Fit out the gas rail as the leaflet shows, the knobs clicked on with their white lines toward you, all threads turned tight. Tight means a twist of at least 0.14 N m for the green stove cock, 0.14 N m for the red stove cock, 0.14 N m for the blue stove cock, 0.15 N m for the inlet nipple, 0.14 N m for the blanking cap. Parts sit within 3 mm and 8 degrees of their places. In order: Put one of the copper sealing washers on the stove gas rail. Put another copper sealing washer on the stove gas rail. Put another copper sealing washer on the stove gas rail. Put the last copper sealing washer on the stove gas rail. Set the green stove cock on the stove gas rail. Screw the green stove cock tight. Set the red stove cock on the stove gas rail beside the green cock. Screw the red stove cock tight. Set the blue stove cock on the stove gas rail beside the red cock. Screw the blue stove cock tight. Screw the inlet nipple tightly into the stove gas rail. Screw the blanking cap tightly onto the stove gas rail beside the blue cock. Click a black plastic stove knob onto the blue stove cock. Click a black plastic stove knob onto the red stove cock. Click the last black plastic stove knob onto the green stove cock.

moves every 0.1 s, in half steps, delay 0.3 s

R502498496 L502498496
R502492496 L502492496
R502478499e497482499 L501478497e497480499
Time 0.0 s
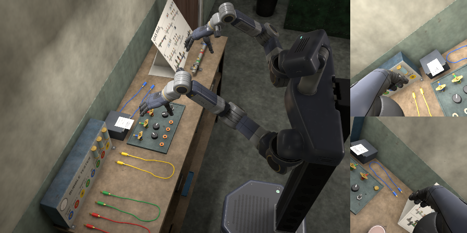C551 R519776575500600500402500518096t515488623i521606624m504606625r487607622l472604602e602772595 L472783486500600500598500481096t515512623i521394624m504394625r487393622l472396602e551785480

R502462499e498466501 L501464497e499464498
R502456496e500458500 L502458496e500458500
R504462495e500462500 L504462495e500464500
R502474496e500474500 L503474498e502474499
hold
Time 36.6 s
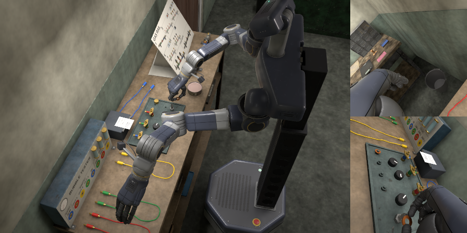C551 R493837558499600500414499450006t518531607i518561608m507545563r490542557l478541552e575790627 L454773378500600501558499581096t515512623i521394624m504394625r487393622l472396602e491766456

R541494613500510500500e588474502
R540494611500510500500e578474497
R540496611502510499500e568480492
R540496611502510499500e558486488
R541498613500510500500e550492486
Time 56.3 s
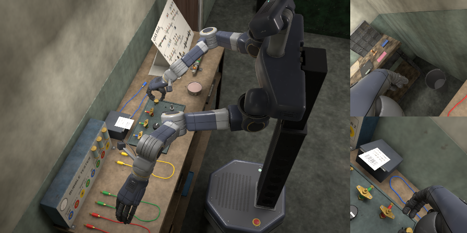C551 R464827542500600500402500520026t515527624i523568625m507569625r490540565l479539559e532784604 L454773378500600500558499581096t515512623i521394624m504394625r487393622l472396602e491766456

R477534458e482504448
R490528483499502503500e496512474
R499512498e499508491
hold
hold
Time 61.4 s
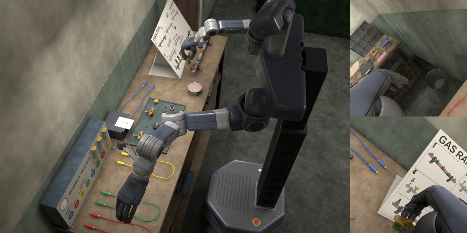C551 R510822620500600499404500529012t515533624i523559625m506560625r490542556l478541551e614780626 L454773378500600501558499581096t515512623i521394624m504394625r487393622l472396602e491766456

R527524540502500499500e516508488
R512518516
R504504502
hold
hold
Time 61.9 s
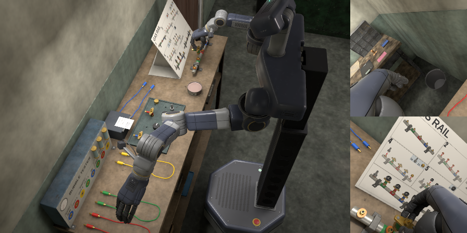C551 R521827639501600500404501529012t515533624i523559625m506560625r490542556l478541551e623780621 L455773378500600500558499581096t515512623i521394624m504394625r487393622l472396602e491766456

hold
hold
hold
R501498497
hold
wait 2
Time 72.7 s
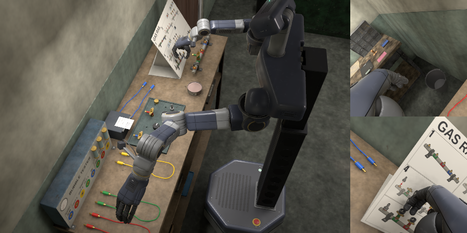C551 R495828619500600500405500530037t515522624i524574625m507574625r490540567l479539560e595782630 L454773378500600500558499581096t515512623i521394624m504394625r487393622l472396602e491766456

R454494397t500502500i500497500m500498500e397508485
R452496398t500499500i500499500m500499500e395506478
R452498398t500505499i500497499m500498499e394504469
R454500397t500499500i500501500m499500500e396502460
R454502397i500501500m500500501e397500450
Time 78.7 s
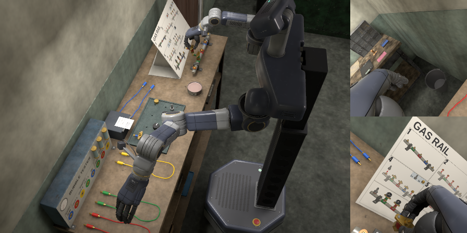C551 R513818635500600500405500530012t515533624i524560625m506560626r490542556l478542551e615778626 L454773378500600501558499581096t515512623i521394624m504394625r487393622l472396602e491766456

R540532562e510514489
R520540530
R508526509
R503508501
hold
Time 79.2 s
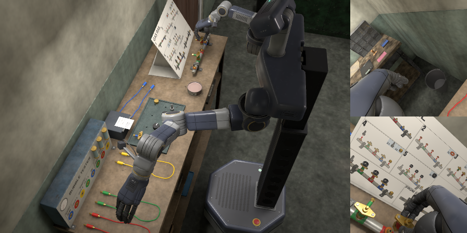C551 R527825658500600500405500530012t515533624i524560625m506560626r490542556l478542551e623781621 L455773378500600500558500581096t515512623i521394624m504394625r487393622l472396602e491766456

hold
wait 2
R501496497
hold
R502496496
hold
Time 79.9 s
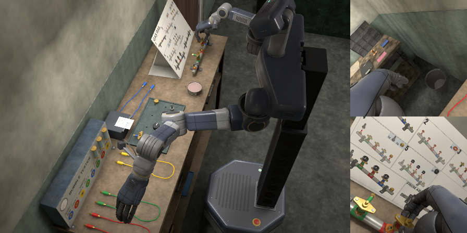C551 R527827658500600500405500530012t515533624i524560625m506560626r490542556l478542551e623782620 L454773378500600500558499581096t515512623i521394624m504394625r487393622l472396602e491766456

hold
hold
R499512498502498503500
R499524498505494504500
R502528499
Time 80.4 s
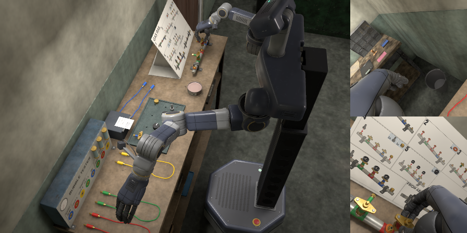C551 R527826658500600500405500530012t515533624i524560625m506560626r490542556l478542551e623782620 L454773378500600500558499581096t515512623i521394624m504394625r487393622l472396602e491766456

R502526499503498501500e494528490
R503522498e494528490
R503516498e493520493
R502508499
hold
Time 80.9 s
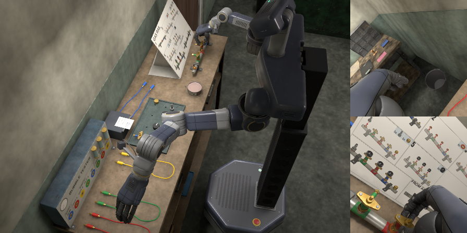C551 R527834658498600503404498527012t515533624i524560625m506560626r490542556l478542551e623788617 L454773378500600500558499581096t515512623i521394624m504394625r487393622l472396602e491766456

hold
hold
R501504497498524501500e483556475
R502504499498548501500e472586458
R502502499500558500500t501518494i499494498r500501500e472566466
R502504499501570497500
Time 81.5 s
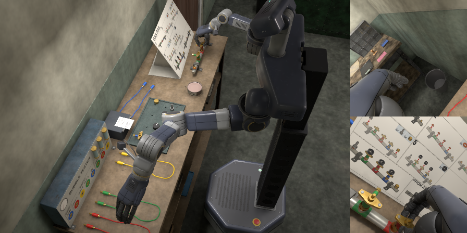C551 R527834658498600503404497527012t515533625i523560625m506559626r490542556l478542551e623790617 L454773378500600501558499581096t515512623i521394624m504394625r487393622l472396602e491766456

R502504499499588498500t501517494
R503504501500572500500t501508498i500497499m500495498
R503504501501536502500t501500500i500501500m500499500r500499500
R504504500500510500500t501498500i500502500m500501500
Rt501497500i500503500m500502500
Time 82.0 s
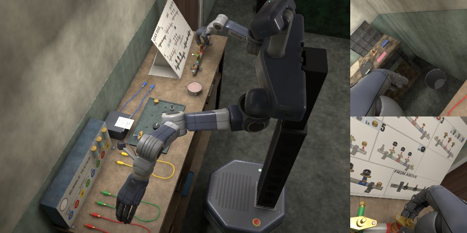C551 R526834657500600503441498581012t514533624i524559625m507560626r490543556l478542551e612807609 L454773378500600501558499581096t515512623i521394624m504394625r487393622l472396602e491766456

Rt500497500i500504500m500503499
R502500499t500492500i500510501m500510499r500499502l500499502
Rt500485500i501521501m500517499r500499503l500499503
Rt501485500i500527500m500516500r500499507l501498506
Ri499523499r500499506l501499504
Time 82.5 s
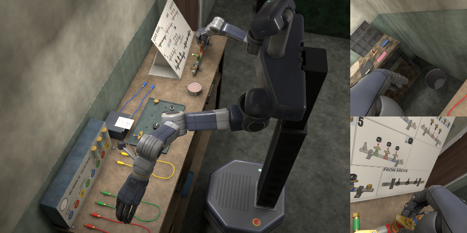C551 R527835657500600503448497586019t514529625i524562624m507564626r490542556l478542551e612808609 L454773378500600501558499581096t515512623i521394624m504394625r487393622l472396602e491766456

Ri499519499l500500503
Ri500505500r500500502l500500502
Ri500491501m499501500r500500502
R481496493498484501500i500489501m499502500r500500502
R450492484494456501500i500492501l501500501
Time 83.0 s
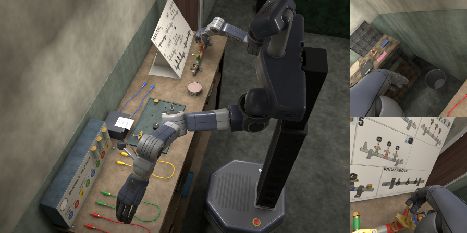C551 R527835657500600503449497586059t515513625i523593624m507580625r490540564l478540557e612808609 L454773378500600501558499581096t515512623i521394624m504394625r487393622l472396602e491766456

R433496490494440501500r500500501e479462543
R434508507497436499500
R454514524500436500500l500499501
R480514533498436501500i500500499
R507508538499454503500
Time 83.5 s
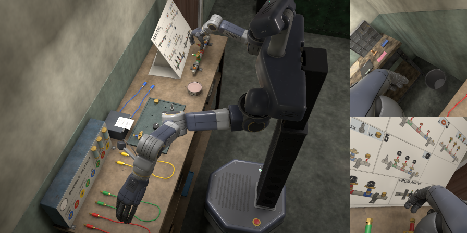C551 R517834655500600500427500569054t515512625i523582626m506582625r490540566l479540559e609803614 L455773378500600501558499581096t515512623i521394624m504394625r487393622l472396602e491766456

R527502540502480503500
R542500531
R552498515t498499500
R551500495e535504484
R544500476t497497499
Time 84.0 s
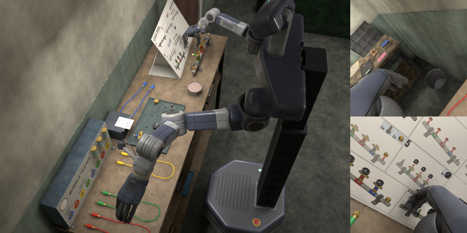C551 R513838664500600500404500530053t517513625i523581625m506582625r490540566l478539560e605797620 L454773378500600500558499581096t515512623i521394624m504394625r487393622l472396602e491766456

R529500459
R511500449t499496500
R489500451t501497500
R470500459
R458500477t503499500
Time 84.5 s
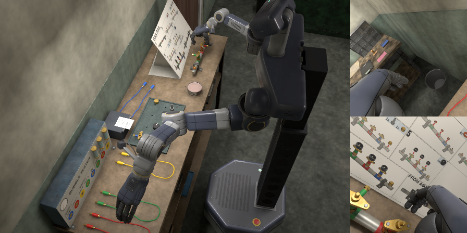C551 R525838660500600500405500530053t513513624i523581625m506582625r490540566l478539560e615800613 L455772378500600500558500581096t515512623i521394624m504394625r487393622l472396602e491766456

R451500497t504500501e466488525
R457498517t504502501
R470498535
R488498545t501505500
R506498548t499505500
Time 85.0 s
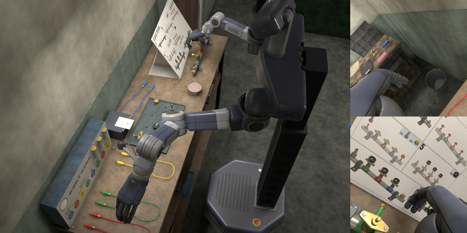C551 R516838654500600500404500530058t514508624i523582625m506582625r490540566l478539560e611800616 L454773378500600501558499581096t515512623i521394624m504394625r487393622l472396602e491766456

R527500540t498505500
R543500528t497503500
R550500509t496501500
R551500488e538506482
R540500469t497497499
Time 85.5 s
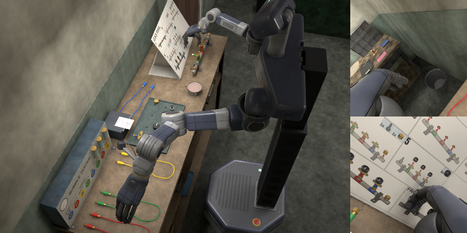C551 R514838665500600500405500530053t518514625i523582625m506582625r490540566l478539560e606797620 L454773378500600501558499581096t515512623i521394624m504394625r487393622l472396602e491766456

R524498455t498496499
R502500450t500495500
R482500452t501495500
R467500466t503496500
R454500482t504498500
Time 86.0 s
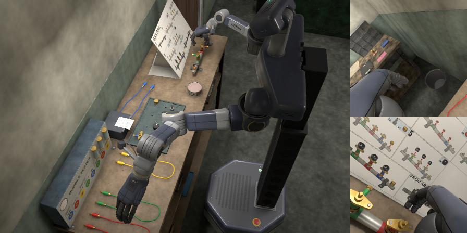C551 R525838661500600500405500530051t512516624i523582625m506582625r490540566l478539560e615800614 L455773378500600500558500581096t515512623i521394624m504394625r487393622l472396602e491766456

R453500503t504501501
R459498525e462482530
R475498539t502504501e470478528
R494498548t501505500
R514498546t499505500
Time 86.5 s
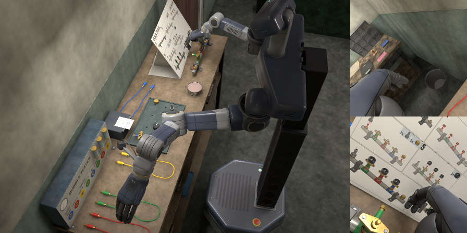C551 R514839655500600500404500530059t515508624i523582625m506582625r490540566l478539560e608800617 L454773378500600501558499581096t515512623i521394624m504394625r487393622l472396602e491766456

R532500537t498504500
R546500521t497502500
R553500503t496500500
R547500481
R535500462t497497499e535510476
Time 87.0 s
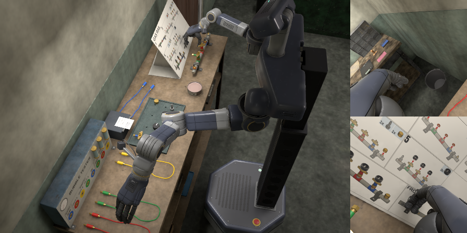C551 R515839665500600500405500530052t518514625i523582625m506582625r490540566l478539560e606798620 L454773378500600501558499581096t515512623i521394624m504394625r487393622l472396602e491766456

R516500453t498496499
R496500451t500495500
R477498458t502495500
R462500469
R453500489t504499500
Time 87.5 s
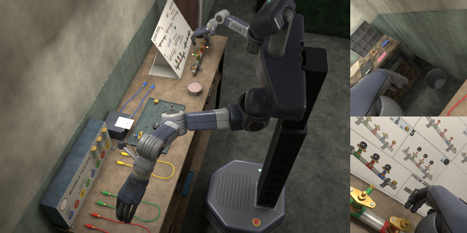C551 R524839659500600500405500530052t512514624i523582625m506582625r490540566l478539560e615802613 L455773378500600500558500581096t515512623i521394624m504394625r487393622l472396602e491766456

R452498510t504501501
R462498523t503503501
R477498528t502505501
R492498529t500505500
R501498525t499505500e491486512
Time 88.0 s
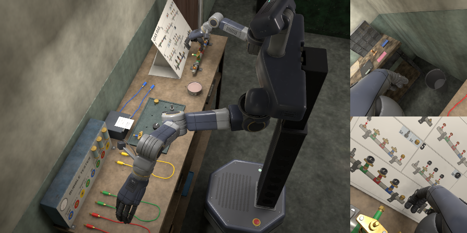C551 R515839655500600500404500530059t515508624i523582625m506582625r490540566l478539560e609801616 L454773378500600501558499581096t515512623i521394624m504394625r487393622l472396602e491766456

R505498523t496507499
R507498524t493508499
R507498519t490509499
Rt488509499
R505498511t486509499
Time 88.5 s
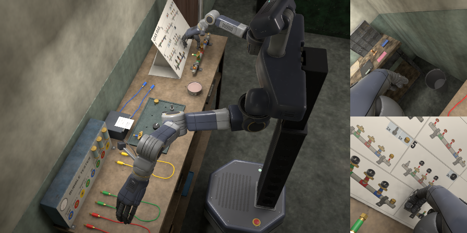C551 R511839661500600499405500530058t523508624i523582625m506582625r490540566l478539560e604798620 L455773377500600501558499581096t515512623i521394624m504394625r487393622l472396602e491766456

R505498511t484510499
Rt483510499
Rt483511499
R502498503t482511498
R497496488t482512498
